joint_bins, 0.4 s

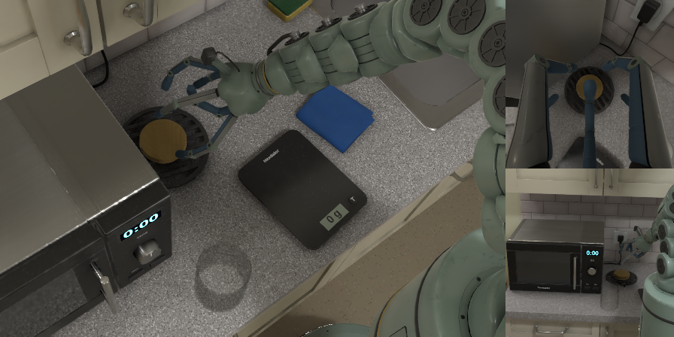R joints 56 17 26 24 -131 -5 -159, 335 -543 158, 59 -33 -74, -81 -22 -54, 97, tips 0 -48 191, 46 -15 192, 45 62 192, 23 -32 116, -73 -24 191. Torso joints 345. Camera 514 20 1114, -25 -39 -89, -93 34 11

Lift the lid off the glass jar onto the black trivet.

130 127 127 129 127 128 129 136 128 128 128 128 128 128 128 128 128 128 128 128 128 128 128 128
